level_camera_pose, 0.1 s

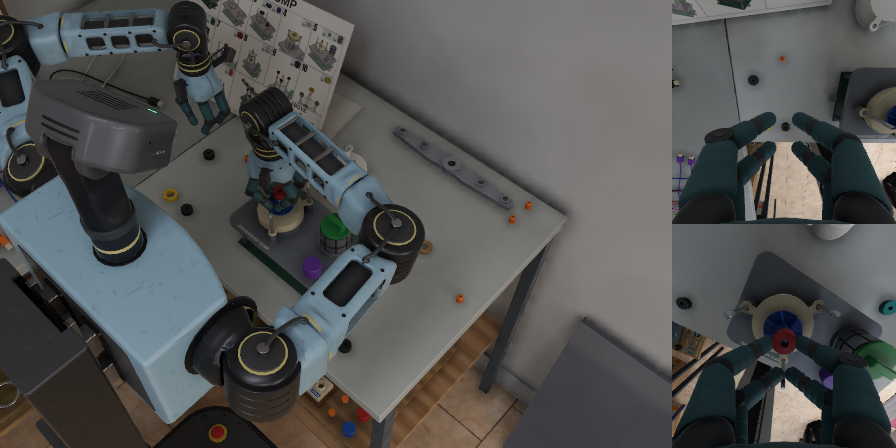R -114 1065 841, 0 100 0, 97 0 -23, 20, tips 19 -18 131, 19 19 131, -19 9 127, -19 -7 127. L -257 1028 1010, 0 100 0, 73 0 -68, 16, tips 19 16 131, 19 -16 131, -19 -16 131, -19 16 131. Base. Camera 1230, 0 81 59, 100 0 0
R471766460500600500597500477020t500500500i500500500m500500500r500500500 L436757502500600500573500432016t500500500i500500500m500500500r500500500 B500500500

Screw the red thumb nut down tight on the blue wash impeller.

R471768460500600500597500478005t500507498i500490497r500500499
